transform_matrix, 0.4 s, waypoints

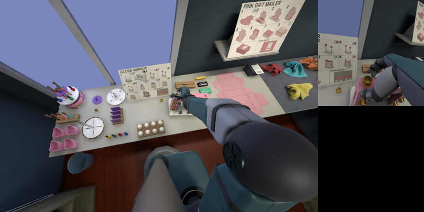R 134 556 275, -31 26 -91, 63 77 0, 45, tips 13 17 124, 24 77 126, 6 77 125. Base. Head 80 67. Camera -50 231 913, 7 38 -92, 99 -17 0
matrix: -0.708 0.633 -0.314 0.134 0.576 0.775 0.262 0.556 0.409 0.004 -0.913 0.275; gripper: 0.045; thumb: 0.013 0.017 0.124; index: 0.024 0.077 0.126; middle: 0.006 0.077 0.125
base: 0.000 0.000 0.000
head: 1.398 1.169

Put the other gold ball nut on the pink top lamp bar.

matrix: -0.708 0.634 -0.311 0.134 0.577 0.773 0.262 0.556 0.407 0.006 -0.913 0.279; gripper: 0.044; thumb: 0.015 0.017 0.125; index: 0.024 0.077 0.125
head: 1.397 1.169
